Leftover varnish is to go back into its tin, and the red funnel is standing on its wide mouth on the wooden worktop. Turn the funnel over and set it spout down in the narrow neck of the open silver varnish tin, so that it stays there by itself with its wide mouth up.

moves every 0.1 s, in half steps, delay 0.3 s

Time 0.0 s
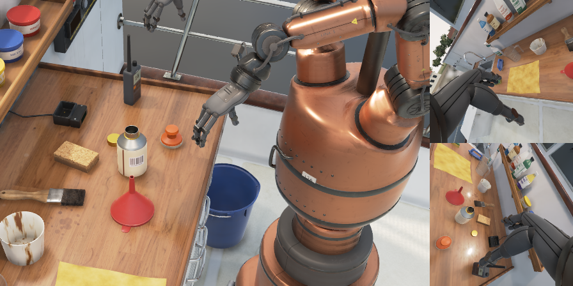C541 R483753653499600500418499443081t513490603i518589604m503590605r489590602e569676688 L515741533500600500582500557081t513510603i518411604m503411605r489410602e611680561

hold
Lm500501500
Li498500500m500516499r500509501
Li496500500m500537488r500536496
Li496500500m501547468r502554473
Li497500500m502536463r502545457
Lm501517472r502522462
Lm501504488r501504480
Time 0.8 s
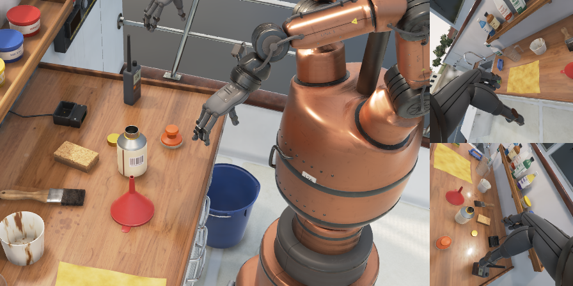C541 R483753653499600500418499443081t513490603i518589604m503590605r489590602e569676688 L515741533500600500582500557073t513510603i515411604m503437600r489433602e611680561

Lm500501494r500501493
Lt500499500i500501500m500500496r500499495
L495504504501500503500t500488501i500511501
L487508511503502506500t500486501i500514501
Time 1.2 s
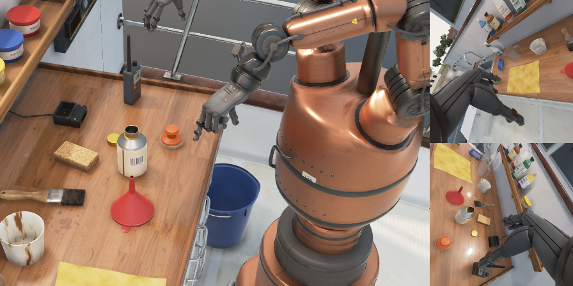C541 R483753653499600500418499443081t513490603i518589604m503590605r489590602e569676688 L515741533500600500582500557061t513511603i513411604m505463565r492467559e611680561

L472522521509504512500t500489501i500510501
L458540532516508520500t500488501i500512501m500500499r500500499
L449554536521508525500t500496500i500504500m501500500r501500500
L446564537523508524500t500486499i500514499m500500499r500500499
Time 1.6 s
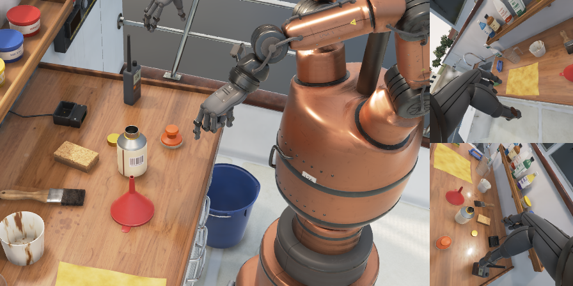C541 R483753653499600500418499443081t513490603i518589604m503590605r489590602e569676688 L512742535497600502583502556043t513499604i513423605m505463563r491466556e610681561

L447570539525508525500t500502500i500499500m500500501r500500501
L450574537528506524500t500502500
L452580533530504523500i500493500
L456582531530502521500
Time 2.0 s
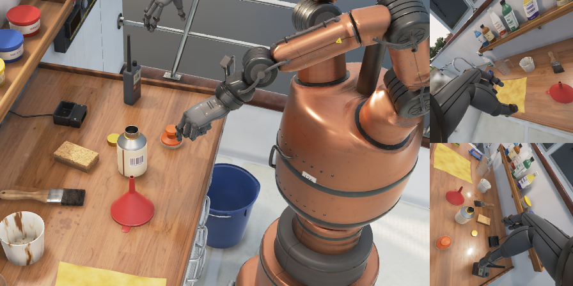C541 R483753653499600500418499443081t513490603i518589604m503590605r489590602e569676688 L501754543481596518585507552027t513489605i513434605m505463562r492466555e604684558

L459584530530498521500
L459588530532496520500
L462588527532494520500
L464588524531492519500
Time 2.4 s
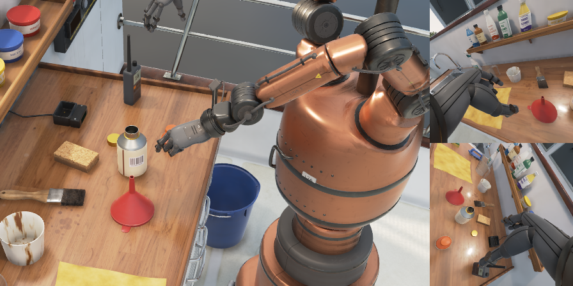C541 R483753652499600500418499443081t513490603i518589604m503590605r489590602e569676688 L490771551466586539585510552035t513493605i513428605m505463563r492466556e595694550

L466592525532490517500e453592474
L469592524533488518500
L474588522532486517500
L481580519530486516500
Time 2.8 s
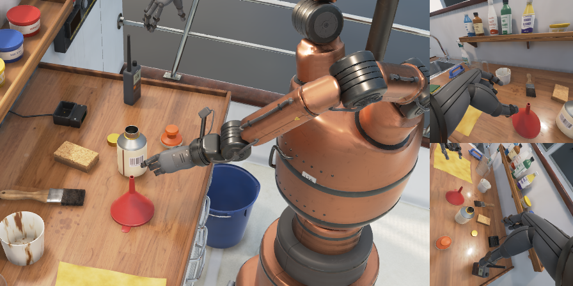C541 R483753653499600500418499443081t513490603i518589604m503590605r489590602e569676688 L482790557453569555581508558035t513493605i513428605m505463563r492466556e585711542

L484568516526488514500
L489554512520490513500
L493540508515492510500
L497524505511496506500
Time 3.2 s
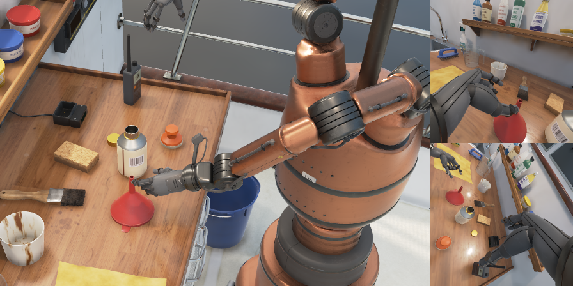C541 R483753653499600500418499443081t513490603i518589604m503590605r489590602e569676688 L476808562440548564574503567035t513493605i513428605m505463563r492466556e577733537

L499512502
hold
hold
hold
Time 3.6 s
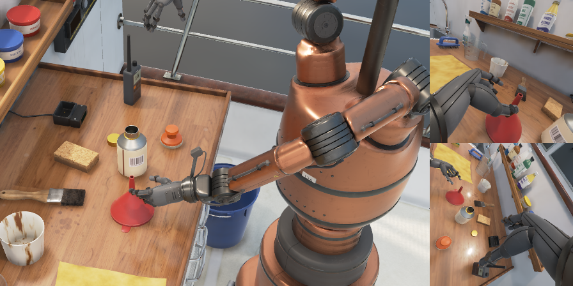C541 R483753653499600500418499443081t513490603i518589604m503590605r489590602e569676688 L474815564434538565571500571035t513493605i513428605m505463563r492466556e575746536

hold
L494510506t500496500i500505500
L489524512
L485534519i500505500
L480538523500498500500t500496500i500505500
L479536525i500505500
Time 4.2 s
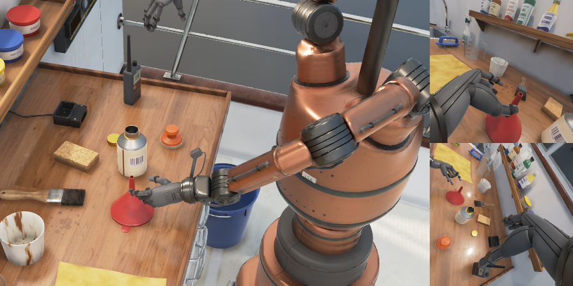C541 R483753653499600500418499443081t513490603i518589604m503590605r489590602e569676688 L474816564434538565571500571034t513492605i513429605m505463563r492466556e575748536

L479530525t500496500i500505500
L481520522t500496500i500505500
L484514516t500496500i500505500
L489508512t500495500i500505500
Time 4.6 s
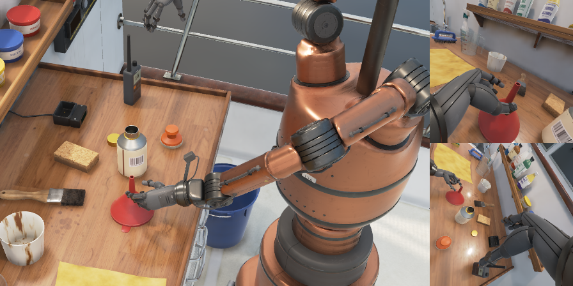C541 R483753653499600500418499443081t513490603i518589604m503590605r489590602e569676688 L470824569434538565570500571026t513488605i513435605m505463563r492466556e571755541

L493502508t499495500i499505500
Lt499495500i499505500
L499500502t500495500i500505500
Lt500494500i500506500
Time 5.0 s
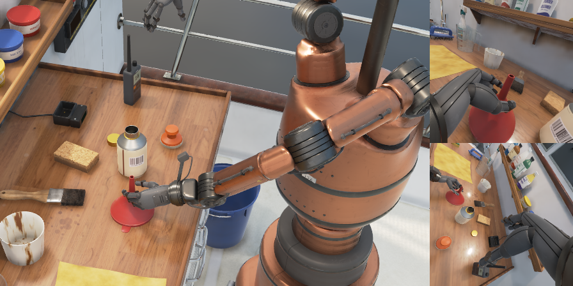C541 R483753653499600500418499443081t513490603i518589604m503590605r489590602e569676688 L466827573434538565570500571019t513483605i513441605m505463563r492466556e568760545

Lt500494500i501506500
Lt500494500i501506500
Lt500494500i501506500
Lt500494500i501506500
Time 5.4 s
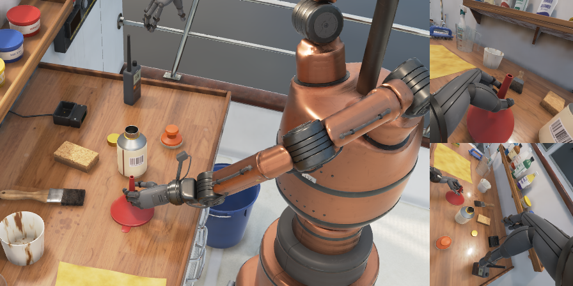C541 R483753653499600500418499443081t513490603i518589604m503590605r489590602e569676688 L466827573434538565570500571008t513476605i513448606m505463563r492466556e568760545

Lt500494500
Lt501491497i502510496m500500499r500500499
Lt502481492i503519491m500500497r500500497
Lt503473487i505526486
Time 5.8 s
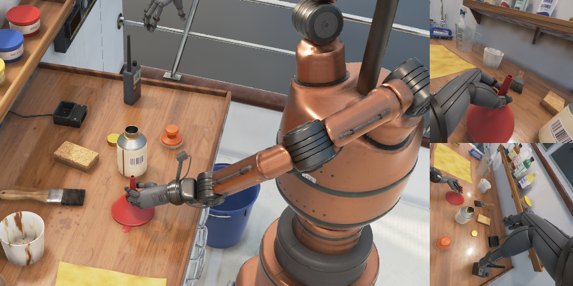C541 R483753653499600500418499443081t513490603i518589604m503590605r489590602e569676688 L466827573434538565570500571001t513472605i514452606m505463563r492466556e568760545

Li504522488m500500497
Lt502476488m500500497r500500498
Lm500500498r500500498
Li504520489m500500498r500500498
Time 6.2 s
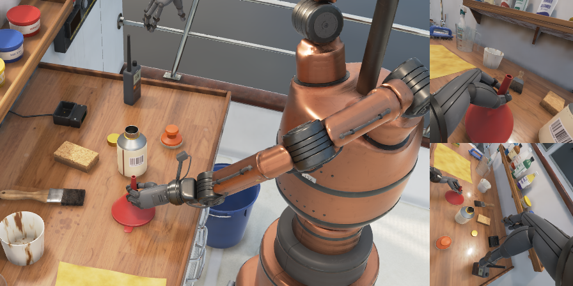C541 R483753653499600500418499443081t513490603i518589604m503590605r489590602e569676688 L466827573434538565570500571000t513467604i515459604m505463560r492466553e568760545

Lt503477488i504520488m500500498r500500498
L500498500m500500498r500500498
L500496500m500500498r500500498
L500492500499500502500t504477489m500500498r500499498
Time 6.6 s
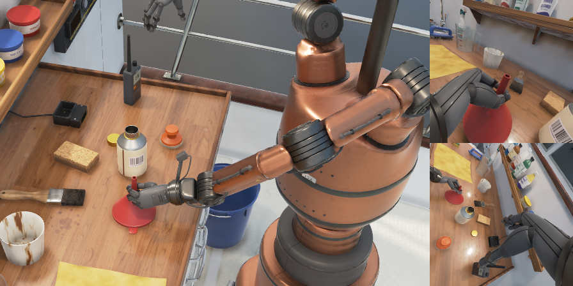C541 R483753653499600500418499443081t513490603i518589604m503590605r489590602e569676688 L466827573434538565570500571000t513466603i515459604m505463556r492466551e568760545

L502482501496502503500m500500498r500499498
L502474501491506504500m500499498
L499464502480512507500t506477489r500499499
L499458506470518509500i504520489r500499499
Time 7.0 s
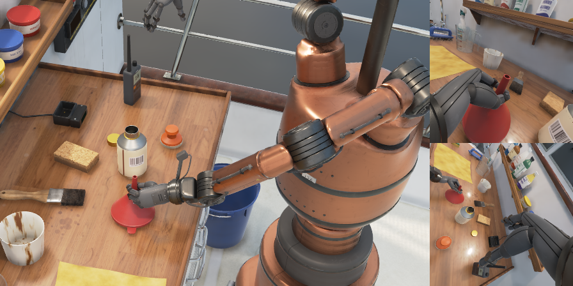C541 R483753653499600500418499443081t513490603i518589604m503590605r489590602e569676688 L466826573434538565570501571000t511465603i515459603m505463554r492466549e568759545

L498450508460522515500
L499446511451526519500r500499499
L499446515441530525500
L497446519434532530500t506477489
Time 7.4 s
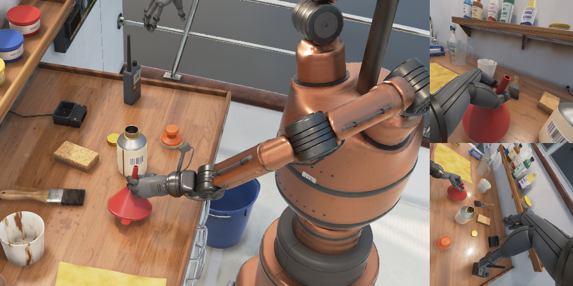C541 R483753653499600500418499443081t513490603i518589604m503590605r489590602e569676688 L466817574439547564578521560000t511465603i515459604m505462553r492464547e568751545

L498450524429532534500
L498450529427530538500e489456528
L499454531428526540500e484464533
L497456535430524544500
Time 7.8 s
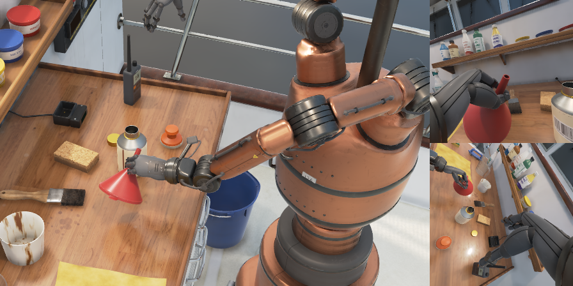C541 R483753653499600500418499443081t513490603i518589604m503590605r489590602e569676688 L465808577440560553580554528000t512465603i514458604m505462553r492464547e567744547

L499462536432522545500t506477488
L499466540431520547500
L498468542431516551500
L496472545435514553500
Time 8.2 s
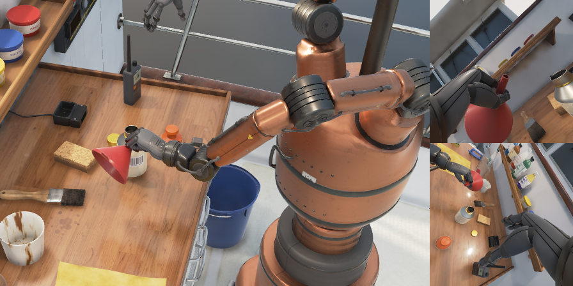C541 R483753653499600500418499443081t513490603i518589604m503590605r489590602e569676688 L464798584429563532559578478000t512465603i514458604m505462553r492464547e564736553

L496478548435512556500t505478489
L496484548437508557500
L496488548438506559500
L495492547440504563500
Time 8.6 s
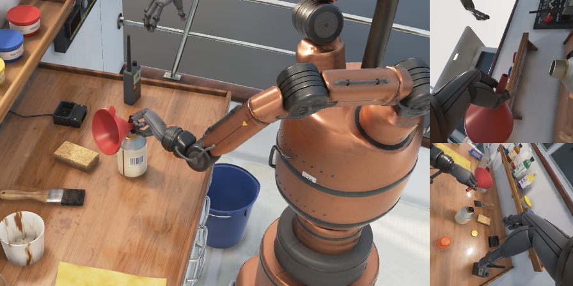C541 R483753653499600500418499443081t513490603i518589604m503590605r489590602e569676688 L463791592411543514524571434000t513465603i514458604m505462553r492464547e561733560

L494498545446502562500
L493504542450500559500
L494510536458498552500
L496512528467496544500
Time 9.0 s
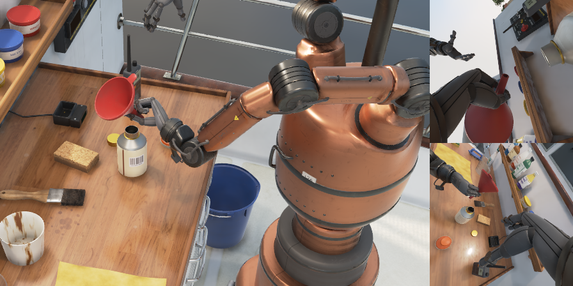C541 R483753653499600500418499443081t513490603i518589604m503590605r489590602e569676688 L462788604400498507493535406000t513465603i514458604m505462553r492464547e556739570

L497514519475496534500
L498514512482498524500
L499512506491500513500
L499506502495500504500
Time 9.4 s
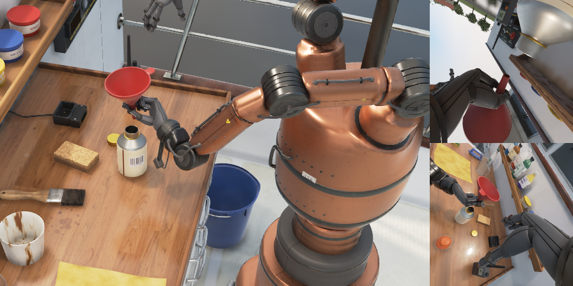C541 R483753653499600500418499443081t513490603i518589604m503590605r489590602e569676688 L461789609405470509488508401000t513465603i514458604m505462553r492464547e554746575

hold
hold
Li505522488
hold
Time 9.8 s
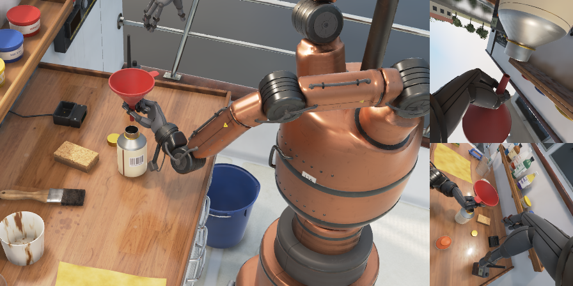C541 R483753653499600500418499443081t513490603i518589604m503590605r489590602e569676688 L460791611408462511488500401000t513465603i514458604m505462553r492464547e554751577

L500506500
L500516500i505522487
L500526500t506478489
L499534502
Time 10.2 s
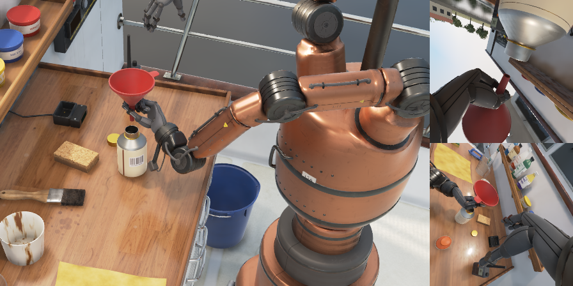C541 R483753653499600500418499443081t513490603i518589604m503590605r489590602e569676688 L460791611408462511488500401000t513465603i514458604m505462553r492464547e554751577

L499540502
L500540500
L501536498t505477489
L501528498
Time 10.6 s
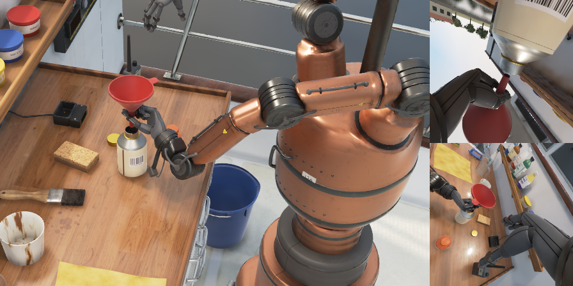C541 R483753653499600500418499443081t513490603i518589604m503590605r489590602e569676688 L460798611408462511488500401000t514465603i514458604m505462553r492464547e554759578

L500520500
L500514500
L502508501i505521488
L500502500
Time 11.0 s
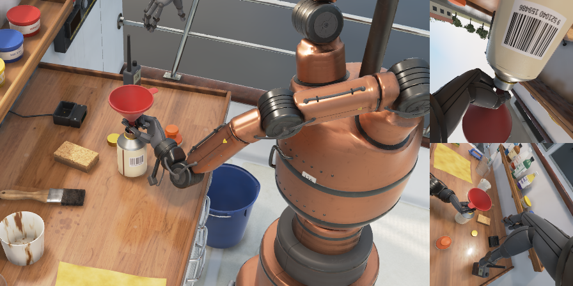C541 R483753653499600500418499443081t513490603i518589604m503590605r489590602e569676688 L460804611408462511488500401000t514466603i514459604m505462553r492464547e554765579

hold
hold
Lt502492496i501506497
Lt498515501i499495501
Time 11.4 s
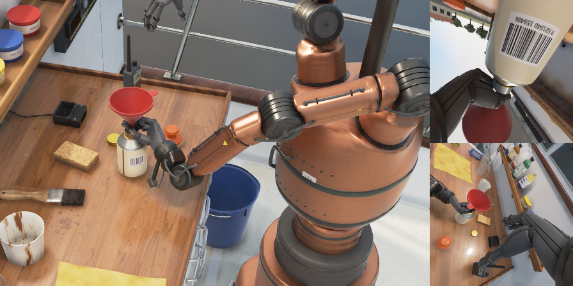C541 R483753653499600500418499443081t513490603i518589604m503590605r489590602e569676688 L460806611408462511488500401000t514466603i514459604m505462553r492464547e555768579

Lt496524502i499494501
L500500500499500502500t497523502i498488503
Lt497522500i498488503
Lt497517499i498488502
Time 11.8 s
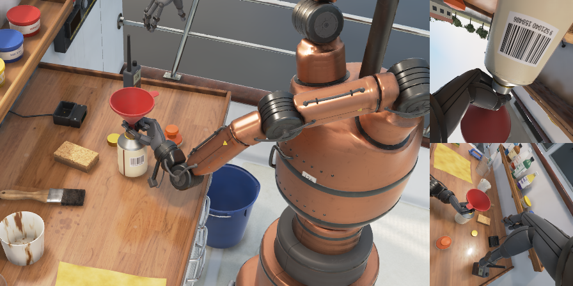C541 R483753653499600500418499443081t513490603i518589604m503590605r489590602e569676688 L460806611408463511488500401005t512476604i514455604m505462553r492464547e555768579

Lt498511499i498488501
Lt499503500i498488501
Lt500499500i499488500
Li499488499
